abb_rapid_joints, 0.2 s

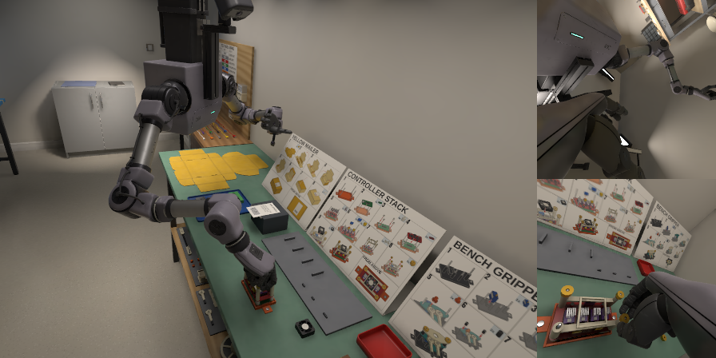R joints 5 46 100 48 -66 -1, 505 -487 88, -1 -1 -100, 99 15 -1, 12, tips 14 34 123, 22 60 124, 5 61 125, -12 43 56, -28 40 50. L joints -11 53 138 158 -36 -166, 358 107 349, 74 -64 18, 66 65 -39, 96, tips 15 12 123, 26 -105 124, 5 -106 125, -16 -106 122, -40 -102 103. Torso joints 471. Base. Camera 694 -1106 727, -26 86 -44, 95 32 7
T_ROB_R: MoveAbsJ [5.3,46.2,100.4,47.6,-66.1,-1.2], vmax, fine, tool0;
T_ROB_R: g_MoveTo 11.5;
T_ROB_R: Set_thumb [14.1,33.8,123.2];
T_ROB_R: Set_index [21.6,59.7,124.4];
T_ROB_R: Set_middle [5.0,60.9,125.3];
T_ROB_R: Set_ring [-11.8,42.7,55.6];
T_ROB_R: Set_little [-27.8,40.2,50.4];
T_ROB_L: MoveAbsJ [-11.0,52.7,138.3,158.2,-36.5,-166.3], vmax, fine, tool0;
T_ROB_L: g_MoveTo 96.0;
T_ROB_L: Set_thumb [15.1,12.0,123.1];
T_ROB_L: Set_index [25.9,-105.5,124.4];
T_ROB_L: Set_middle [5.0,-106.3,125.3];
T_ROB_L: Set_ring [-16.1,-106.3,121.7];
T_ROB_L: Set_little [-39.7,-102.1,103.2];
Set_torso [471.0];
Set_base [0.0,0.0,0.0];

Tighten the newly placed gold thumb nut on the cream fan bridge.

T_ROB_R: MoveAbsJ [13.1,48.4,89.9,70.4,-73.3,-37.8], vmax, fine, tool0;
T_ROB_R: g_MoveTo 11.0;
T_ROB_R: Set_thumb [14.3,35.0,123.9];
T_ROB_R: Set_index [21.8,59.2,124.1];
T_ROB_R: Set_middle [5.0,60.7,125.2];
T_ROB_R: Set_ring [-11.6,42.2,56.1];
T_ROB_R: Set_little [-27.5,40.0,50.7];
T_ROB_L: MoveAbsJ [-11.0,52.7,138.3,158.2,-36.4,-166.3], vmax, fine, tool0;
T_ROB_L: Set_thumb [15.0,12.0,123.1];
T_ROB_L: Set_index [25.9,-105.4,124.4];
T_ROB_L: Set_middle [5.0,-106.2,125.3];
Set_base [-0.1,0.0,0.0];
